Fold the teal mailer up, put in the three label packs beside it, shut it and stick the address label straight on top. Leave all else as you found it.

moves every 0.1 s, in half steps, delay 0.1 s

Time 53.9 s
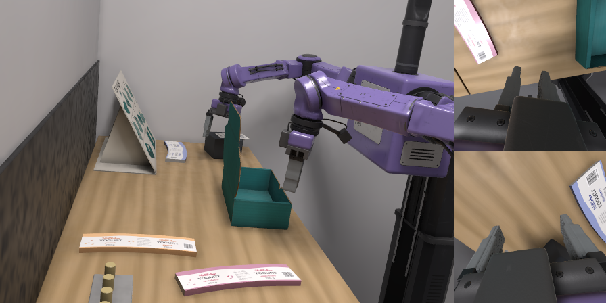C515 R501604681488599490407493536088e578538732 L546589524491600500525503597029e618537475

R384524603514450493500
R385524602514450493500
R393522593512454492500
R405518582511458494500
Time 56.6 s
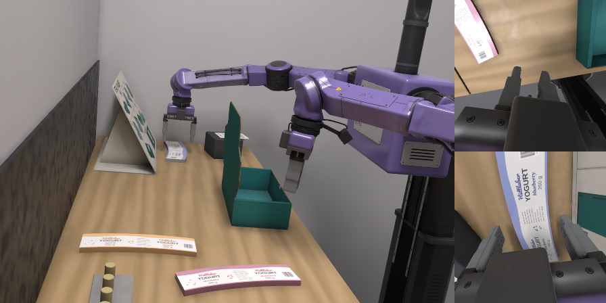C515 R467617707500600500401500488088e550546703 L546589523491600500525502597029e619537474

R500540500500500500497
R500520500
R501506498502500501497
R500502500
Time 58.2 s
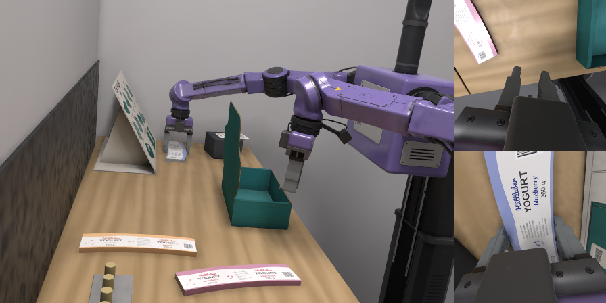C515 R467626707500600500401500488068e548551700 L546589524491600500525503597029e619537474

hold
R500466500e508490515
R500418500
R504372498
R513346498
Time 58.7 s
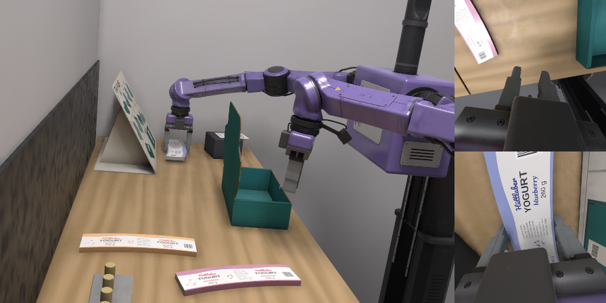C515 R467622707500600500401500488068e549549702 L546589524491600500525503597029e619537474

R540354490
R575378483
R614420475e600460610
R641460468
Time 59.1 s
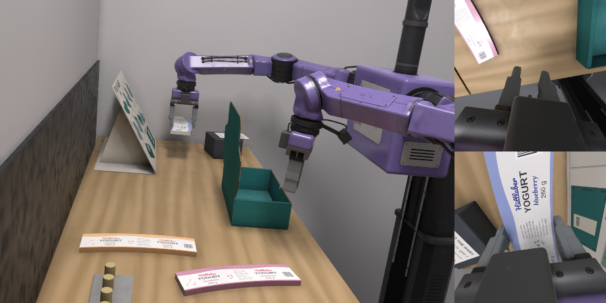C515 R472599706500600501401500488068e556537712 L546589523491600500525502597029e619537474

R653492463
R657512459
R654524448498502499500
R648528435
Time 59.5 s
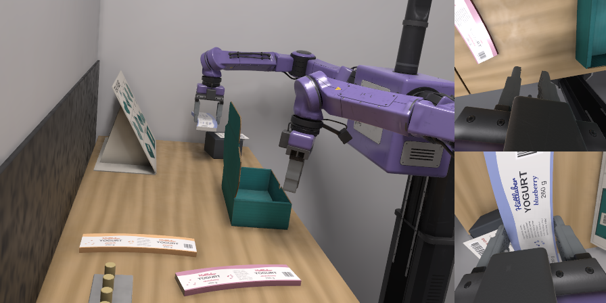C515 R495594701499600501401499488068e574536729 L546589524491600500525503597029e619537474

R637528418
R623524400
R600518378498500496500
R578512361e465492486
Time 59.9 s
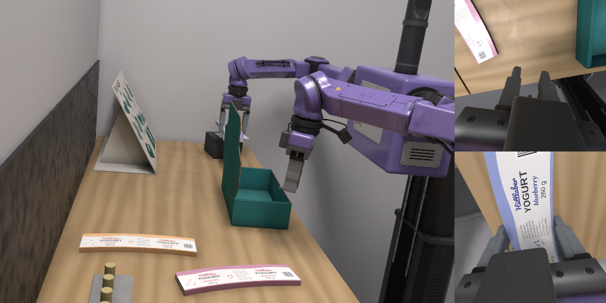C515 R517598689498600501401498489068e587540736 L546589524491600500525503597029e619537474

R553508347
R534504342
R521502338
R517500337498500499500
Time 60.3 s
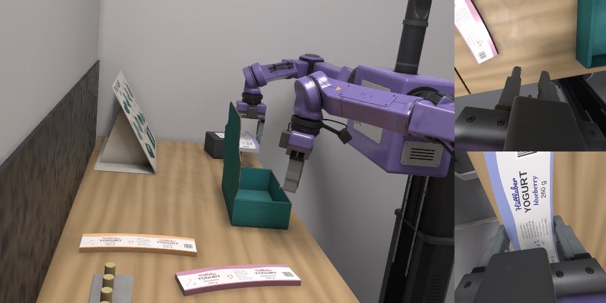C515 R527600666499600501401500489068e579537732 L546589524491600500525503597029e619537474

R515502336e387464395
R513502335e394472384
R513504335e403478377
R513504335e414480364
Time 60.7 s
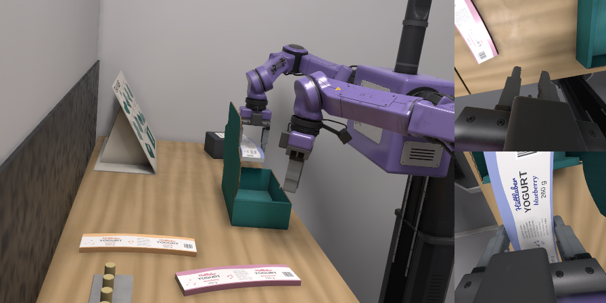C515 R529600640500600501401500489068e560530716 L546589524491600500525503597029e619537474

R515506336e426484359
R515506336e438488351
R515506336e451496349
R515506336e463502347
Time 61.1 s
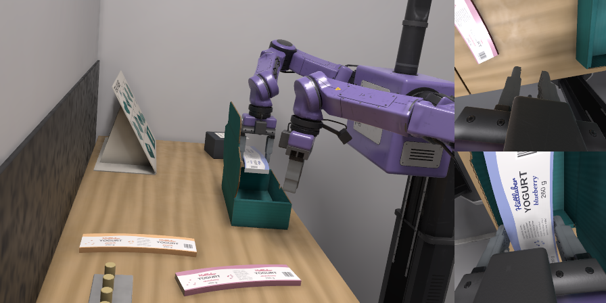C515 R531601614500600501401500489068e547527694 L546589523491600499525503597029e619537474

R513506366e478504375
R509504416e489508421
Re496504468
hold
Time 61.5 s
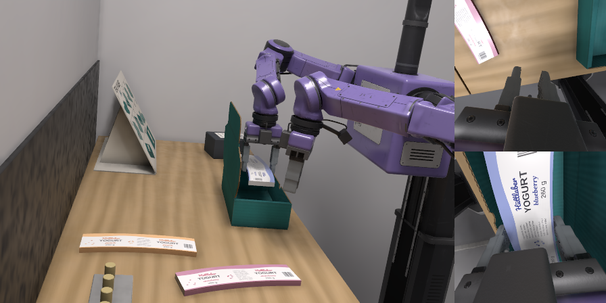C515 R533601591500600501401500489068e543527673 L546589523491600500525502597029e619537474

hold
hold
R501536498
R501572498500502500500
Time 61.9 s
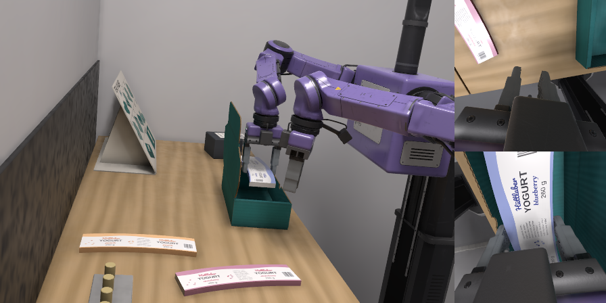C515 R533602591500600500401500489068e542528672 L546589524491600500525503597029e619537474

R502602501e491554487
R499606502e491564487
R502590501
R502568501
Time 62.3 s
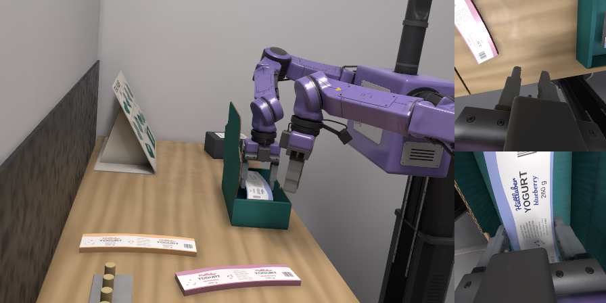C515 R533615590500600500400500490068e541535670 L546589523491600500525503597029e619538474

R502544501
R500526500499500502518 L497504495500498500540
L476520463500482497540
R500500500500500500500 L449542427501466496540
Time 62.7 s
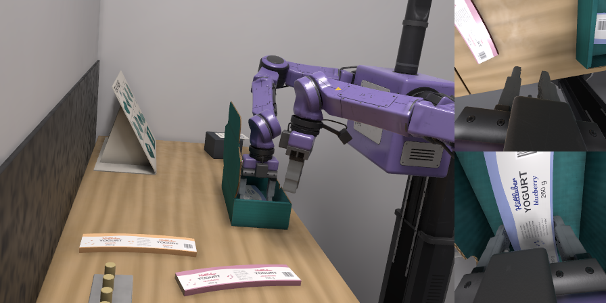C515 R533625590500600500400500490080e541540669 L546589523491600500525503597029e619537474

R500468500 L429558396502454494540
R500432500e504462511 L421564384502448494540
R499390510500506500500e507438525 L419566380502448494540
R501370527499514502500e513424543 L418566381502446494535e444506515
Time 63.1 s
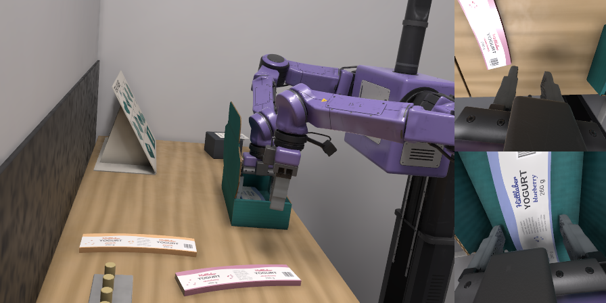C515 R533621590500600500400500490086e541538669 L536597510495600499503501600053e615538475

R499378568499534502500e523420578 L418566381502446494500e435508518
R498404609497554503497e535428612 L422562388502448494500
R496432642497572503500e548442640 L445544420500464497500
R496452658497580503497e562456649 L469522457
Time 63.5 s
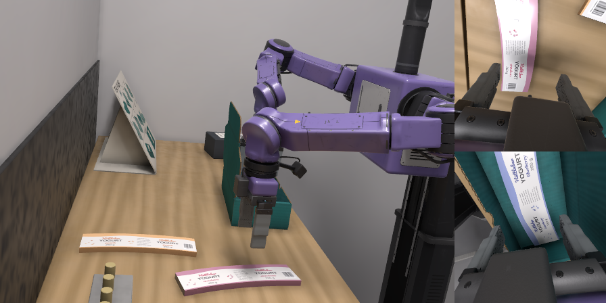C515 R533602599498600499400498505083e544525680 L523608490500600501474499596088e605539478

R499462663497584503500e574470646
R502470663497584503497e586484643 L498498499499498502500
R502472663497584503500e598498640
R499476663497584503497e609514634
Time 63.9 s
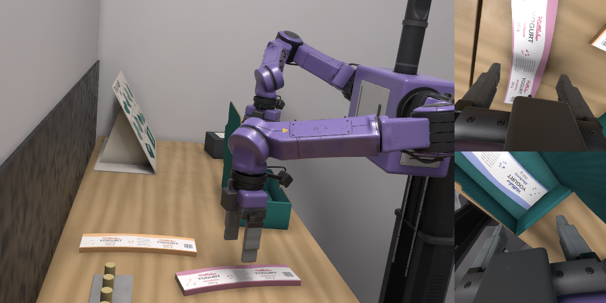C515 R532594624495600498413497548077e555520705 L519611485500600500466500594088e601539479

R498476662497586503500e618532626
R498478655497582503497 L500500500
R501484612499558502500
R502492562500532500497
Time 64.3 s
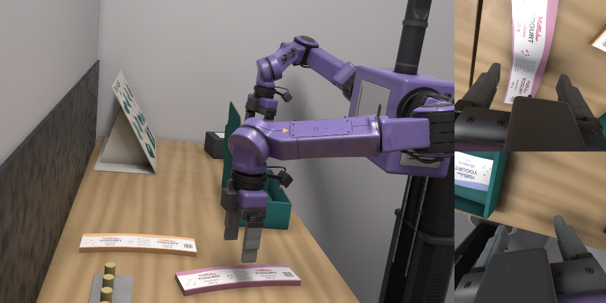C515 R532590650492600498444497583071e573524726 L519611485500600500465500594088e601539479

hold
R500502503501504498497
hold
R502500501500500500497 L500500500
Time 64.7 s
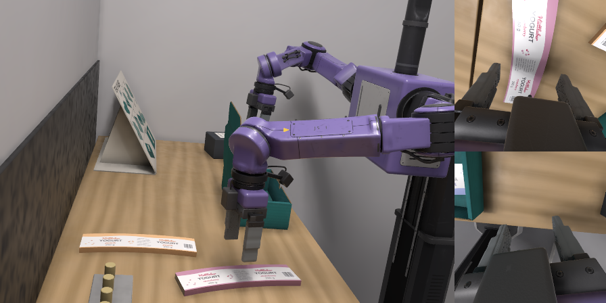C515 R532589658492600499456497590065e580527731 L519611485500600500465500594088e602539479

hold
R502500501500500500497
hold
R498500499500500500497
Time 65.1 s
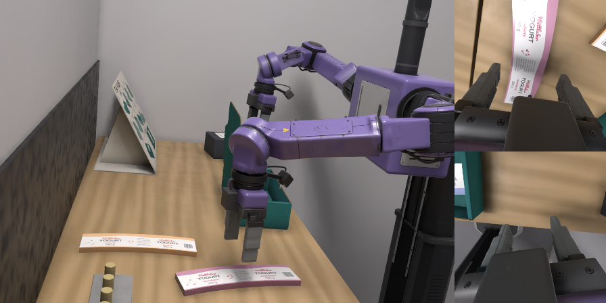C515 R532589658492600499456497590059e580527731 L519611485500600500465500594088e602539479

hold
R500500500500500500497
hold
R500500500500500500497
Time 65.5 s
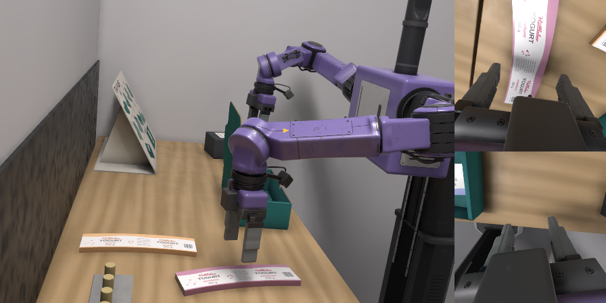C515 R532589658492600499456497590053e579527730 L519611485500600500465500594088e601539479

hold
R500500500500500500497
hold
R502500501500500500497
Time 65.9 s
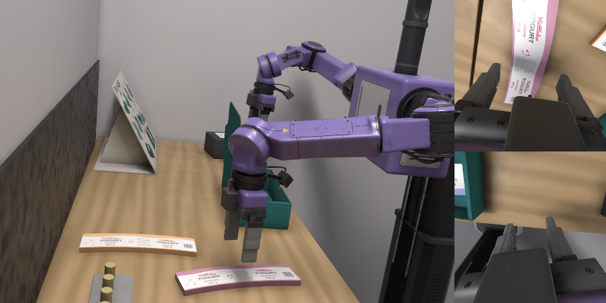C515 R532589658492600499456497590047e579527730 L519611485500600500465500594088e601539479

hold
R500500500500500500497
hold
R500500500500500500497
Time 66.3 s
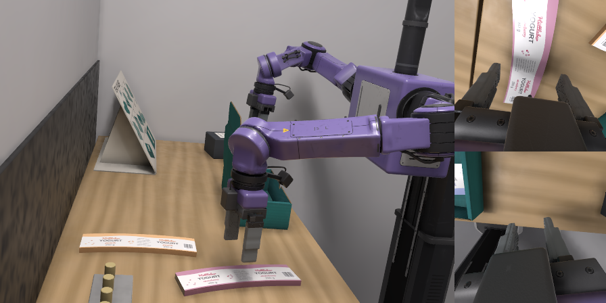C515 R532589658492600499456497590041e580527731 L519611485500600500465500594088e601539479

hold
R500500500500500500497
hold
R500500500500500500540
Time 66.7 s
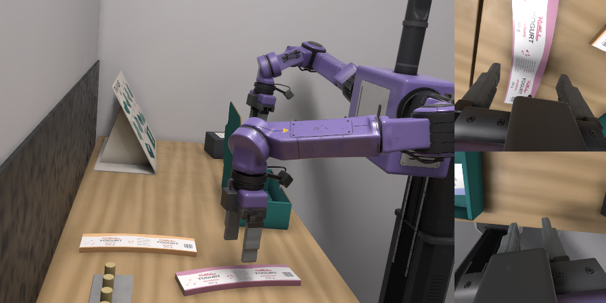C515 R532589658492600499456497590035e580527731 L519611485500600500465500594088e601539479

R499504483501482498540
R501508459503458497540
R500514436504436495512
R500516423504426495500
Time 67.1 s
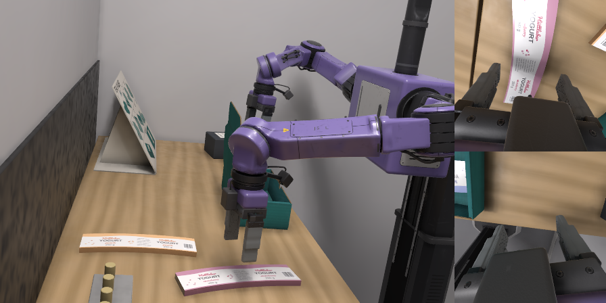C515 R532590655493600499445497584086e575524727 L519611485500600500465500594088e601539479

R500518418504422495500e431486443
R501518416502422494500e432492438
R502518406502420494500e427496426
R501518395502422494500e424496413
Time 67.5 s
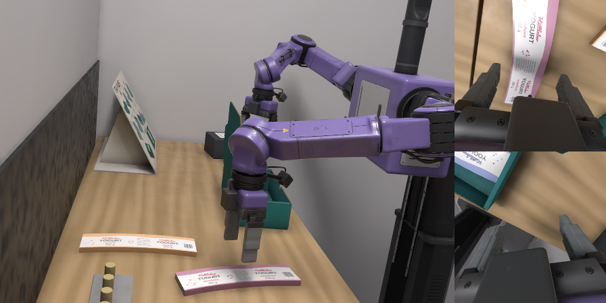C515 R532593643496600499418497557086e566522720 L519611485500600500465500594088e601539479

R502518375504424495500e418498392
R503516359503430497500e420502375
R505518348500440497500e428506366
R506518344498452499500e439512360
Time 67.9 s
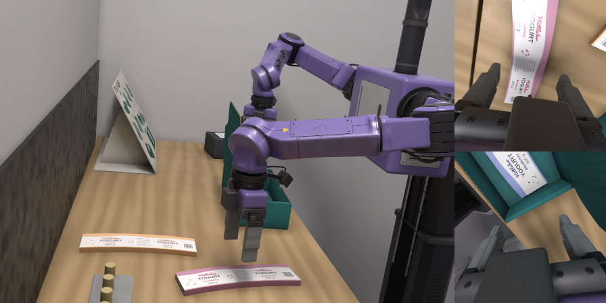C515 R532596625500600501402499517086e553521703 L519611485500600500465500594088e601539479

R506536352497464500500e449526363
R504560366499470502500e458544371
R501596403499480502500e469562399
R497626442499488502500e477578432
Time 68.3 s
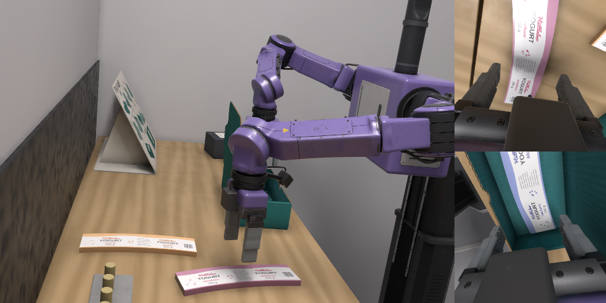C515 R533601600500600501400501493086e544525680 L519611485500600500465500594088e601539479

R497626476
R497604495
R499570502
R500542503499500502497
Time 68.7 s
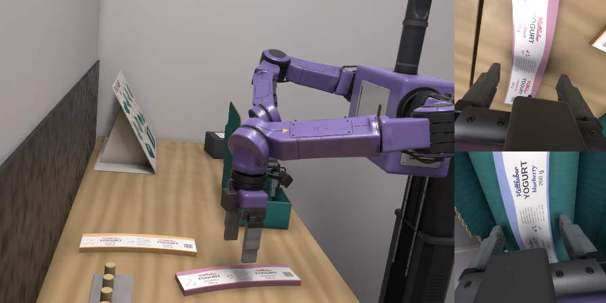C515 R533620593500600501401501487086e541536671 L519611485500600500465500594088e601539479

hold
R499508502500500500497
hold
R499500502500502500497
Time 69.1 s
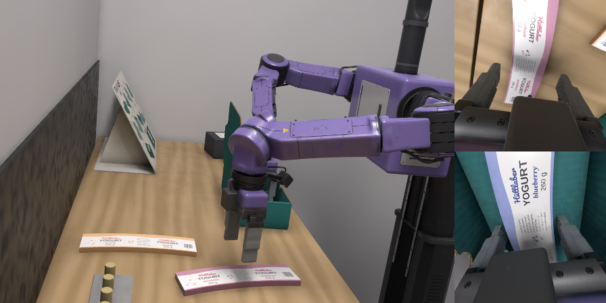C515 R533625593500600500401500487080e541538670 L519611485500600500465500594088e601539479

hold
R500500500500500500497
hold
R500500500500500500497
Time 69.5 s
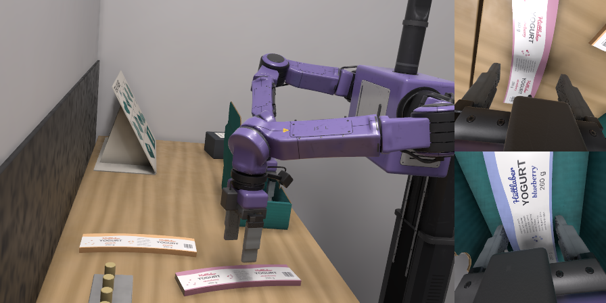C515 R533625593500600500401500488074e541538670 L519611485500600500465500594088e601539479

hold
R500498500500500500497
hold
R500500500500500500497
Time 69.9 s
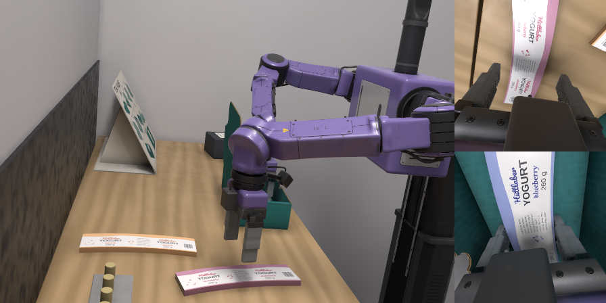C515 R533625593500600500401500488068e541538670 L519611485500600500465500594088e601539479

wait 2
R500494503
R502486501
R502484494499502502500e500498500
R504488483500504500500
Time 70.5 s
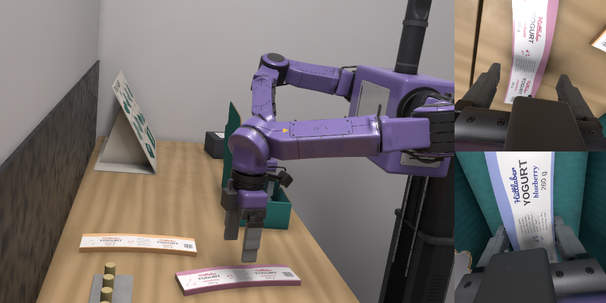C515 R533624593500600500401500488068e541538670 L519611485500600500465500594088e601539479

R504500483500504500500
R503510487500502500518
R502514494
hold
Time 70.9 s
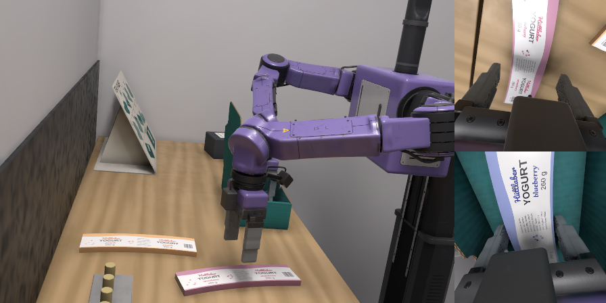C515 R533625590500600500401500489086e541539668 L519611485500600500465500594088e601539479

hold
hold
R500476500
R500442500
